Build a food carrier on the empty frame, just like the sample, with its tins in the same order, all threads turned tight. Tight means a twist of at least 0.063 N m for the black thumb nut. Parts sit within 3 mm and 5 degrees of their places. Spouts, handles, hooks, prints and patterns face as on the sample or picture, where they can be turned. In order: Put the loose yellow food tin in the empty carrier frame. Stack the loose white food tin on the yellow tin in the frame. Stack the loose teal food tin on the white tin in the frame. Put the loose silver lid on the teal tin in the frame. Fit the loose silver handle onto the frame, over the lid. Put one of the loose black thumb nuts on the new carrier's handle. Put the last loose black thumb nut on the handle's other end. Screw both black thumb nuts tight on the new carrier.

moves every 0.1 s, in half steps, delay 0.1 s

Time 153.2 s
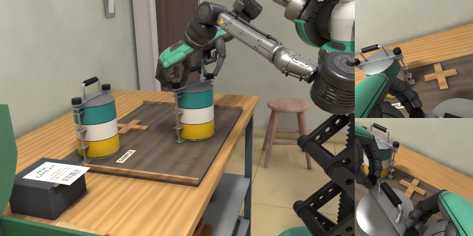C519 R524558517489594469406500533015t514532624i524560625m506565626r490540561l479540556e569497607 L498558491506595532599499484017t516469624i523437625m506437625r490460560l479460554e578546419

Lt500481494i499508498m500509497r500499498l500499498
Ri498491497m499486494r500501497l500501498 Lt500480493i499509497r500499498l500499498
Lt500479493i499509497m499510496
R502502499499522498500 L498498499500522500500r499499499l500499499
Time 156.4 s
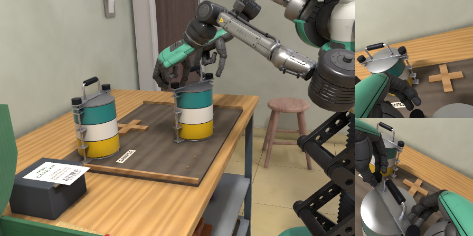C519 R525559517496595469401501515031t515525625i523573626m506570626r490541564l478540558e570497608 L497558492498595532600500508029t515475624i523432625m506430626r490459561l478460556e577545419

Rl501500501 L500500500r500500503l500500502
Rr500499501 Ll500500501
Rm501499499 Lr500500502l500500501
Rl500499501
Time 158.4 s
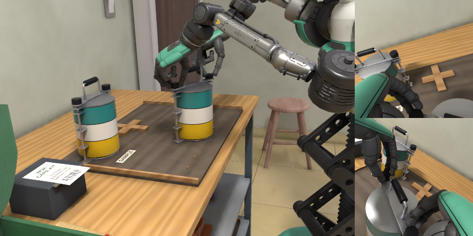C519 R524559517499595468400501506016t515533624i524563625m506567625r490540558l479540553e571500613 L497558492505595532599500486016t516470624i523440625m505438625r490460559l479460554e577545419

Rr500501498l500501498 L498500501500534500500
L496500501500570500500
L494498502500590500500t500478492r499499499l500499499
Rt502515495i499490497m500493497r499502499 L494498502500592500500
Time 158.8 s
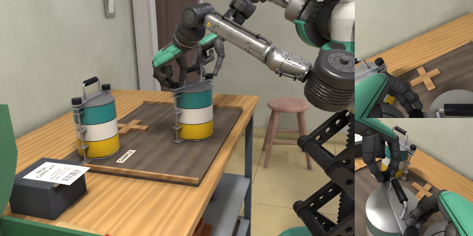C519 R524559517499595468400501506016t515533624i524563625m506567625r490541556l478541551e571500613 L497558492515595528589499455016t516470624i523440625m505438625r490459558l479459552e576545421

Rt502514495i499491497 L497498503501562502500
Rt502516495i498490497m500492497 Lr500499499l500500499
Rt502518493i498489496m499491497 L502498499
Rt502519493
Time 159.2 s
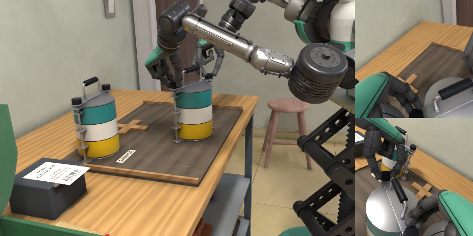C519 R524559517499595468400501506016t515534624i524563625m506566625r490543556l478541551e571500613 L496558492523595521568499426016t516469624i523440625m505438625r490458557l478458551e571543429

Ri498488496 L500498500500504500500
L498500501499534498500
L495500503499566498500
R501500502 L495498505500558500500
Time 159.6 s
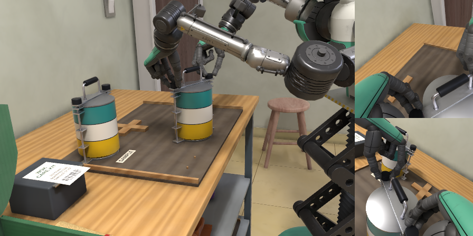C519 R524558517499595468400501506015t515534623i525562625m505567625r490543556l478541551e571500613 L496558492527595516555499416016t515469624i523440625m505437625r490458556l478458551e569542432

L499498504500528500500
hold
hold
Lt500482494i499509497m500509496r500499499
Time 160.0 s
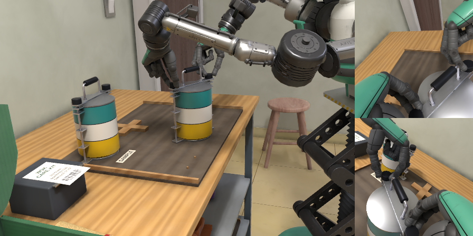C519 R524558517499595468400501506015t515534623i525562625m505567625r490543556l478541551e571500613 L496558492530595511537499407016t515469624i523440625m505437625r490458556l478458551e564537441

L500500500500502500500t500492498i499504499m500504499r500499500
L500500500500504500500t500501500i500499500m500499500r500501500
L500498500500504500500t500501500r500501500
Lt500501500i500499500m500498500
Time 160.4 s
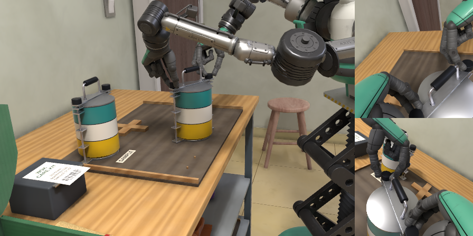C519 R524558517499595468400501506015t515534623i525562625m505567625r490543556l478541551e571500613 L496558492530595511536499407019t515471624i524438625m505436625r490458556l478458551e564537442

L500498500500496500500t500502500i500498500m500498500
L499500498498466501500t500504500i500495500m500496500r500500501l500500501
L499500498498432501500t500505500i500493500m500496500r500501504e536536418
L503500497500412500500t500503500r500501503l501502505
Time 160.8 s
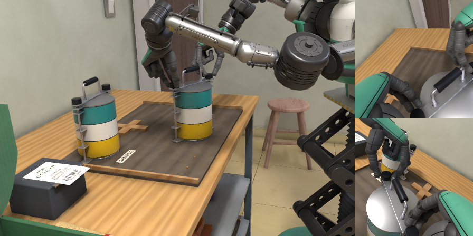C519 R524559517499595468400501506015t515534623i525562625m505567625r490543556l478541551e571500613 L495558492528595514551498414026t515474624i524435625m505433625r490458557l478459551e565539439

Rt502511496i498491497m501493497 L505498497502404501500t500501500i500498500m501499500r500501506l500501503
Rt502512496 L506498498502402501500l501502505
L507498502500402500500r500501504l501501504
Ri498492498m500494498 L507498502499402498500r500500502l501501504
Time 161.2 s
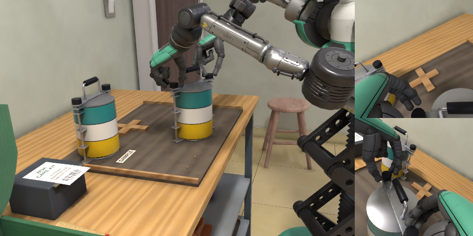C519 R524559517499595468400501506016t515533624i525562625m506566624r490543556l478541551e571500613 L496558492511595529594499466030t515476624i524431625m506431625r490460563l478461556e575544422

L507498502500402500500r500500502l500500502
L504498501502428499500r500500502l500500501
L501498502500466500500l500500501
hold
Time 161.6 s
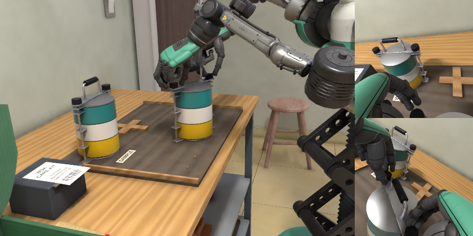C519 R524559517499595468400501506016t515533624i524563626m506566625r490543556l478541551e571500613 L496558492493595531597499524030t515476624i524431625m506431625r490460565l479461559e576543421

hold
L502498499500500500500t500499500i500501500
Lt500493500i500505500m500506500
Lt500489500i500505500m500510500
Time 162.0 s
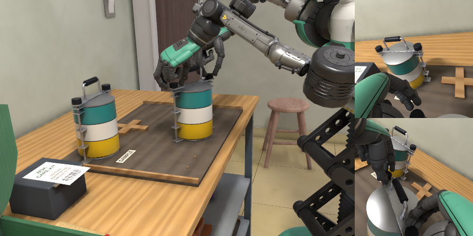C519 R524559517499595468400501506016t515533624i524563626m506566625r490543556l478541551e571500613 L496558492492595531597500525029t515475624i524432625m506431625r490460566l479461560e575543422

L500500500t500495500i500505500m500505500
Lt500501500i500505500m500505500e501494498
Lt500496499i500501500m500502499
Lt501486497i499504499m500505498r500499499l500500499
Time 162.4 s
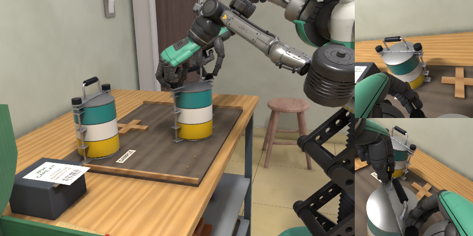C519 R524559517499595468400501506016t515533624i524563626m506566625r490543556l478541551e571500613 L496558492492595531597500525020t515473625i524438626m506438626r490460566l479461560e575543421

Lt502477493i499507497m499508496r500500497l501500497
Lt503473490i498509496m499511495
L498500501500524500500t502475491r500500497l501499497
L498500499502560499500i498510497m500512495r500500497l501500497
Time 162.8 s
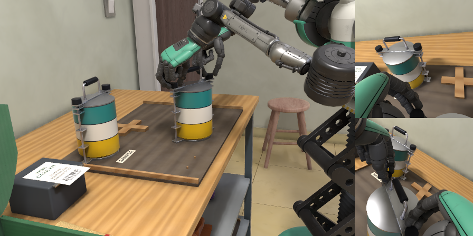C519 R524559517499595468400501506016t515533624i524563626m506566625r490543556l478541551e571500613 L496558492493595531597500523016t515469624i523438625m506438625r490460563l479461557e575542421

L498498499502560499500r500500497
L499498498502532501500r500500497l500500498
hold
Lt500479493i499509497m499510496r500499497l500499498
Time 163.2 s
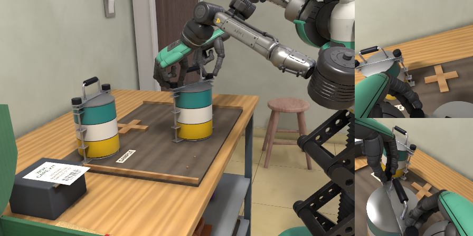C519 R524559517499595468400501506016t515533624i524563626m506566625r490543556l478541551e571500613 L496558492503595532600499492016t516469625i523438625m506438625r491460560l479461554e577543419

Lt500483495i499507498m499509497l500499498
hold
Lr499499499l500499499
Rt501512497i498491497 Lt500483495l500499499
L499500498
Lt499483495r500499499l500499499
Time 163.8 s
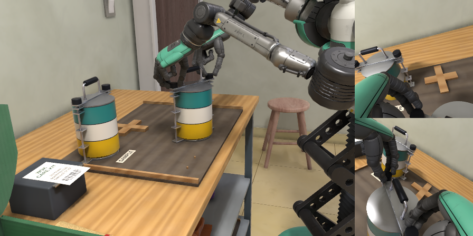C519 R524558517499595468400501506016t515533624i524562625m506566625r490543556l478541551e571500613 L496558492503595532600500492017t516470625i523438625m506438625r490459557l478459551e577544419

hold
Lt499480493i499508497m500509496r500498499
Rt501516494i498490496m500492497 L499498498500510500500t500477492i499510497m500511496
Rt501518493i498489496 L498500499498544501500t500476491i499510496m500512495
Rt502519493i498488496m499491496 L496500501500578500500
Rt501515495i498490497m499492497 L494498502500594500500
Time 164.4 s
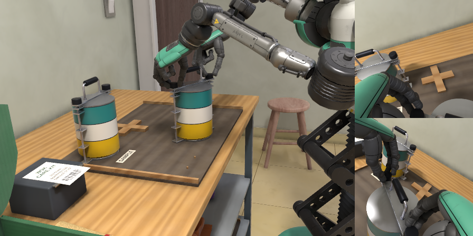C519 R524558517499595468400501506015t515534624i524562625m506566625r490543556l478541551e571500613 L496558492507595531598500479016t515469625i524439625m506438626r490457556l478458551e577544420

Rt502517494i497489496m500491496 L495498503502588499500
Rt501515495i498490497m500492497 L499498502502554501500
Rt502517494i498489496m500491496 L501498502
Rt502519493
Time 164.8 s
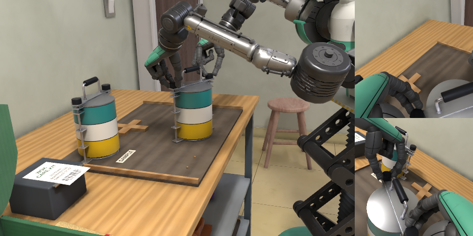C519 R524558517499595468400501506015t515534624i524562625m506566625r490543556l478541551e571500613 L496558492523595522571500430016t515469625i524439625m506438625r490457556l478458551e571543428

L500498500500500500500t500483494i498506498m500509496
L500498500500508500500t500483495
L499498502499542498500
L499498502498566499500
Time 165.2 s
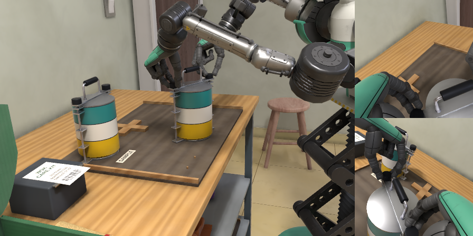C519 R524558517499595468400501506015t515534624i524562625m506566624r490543556l478541551e571500613 L496558492523595522569500427017t515469624i524438625m506438625r490457556l478458551e571542429

L499498504500550500500t500482494i499508498
Lt500479493i499509497m499511496
Lt500481494i499507498m500509496
Lt500483495
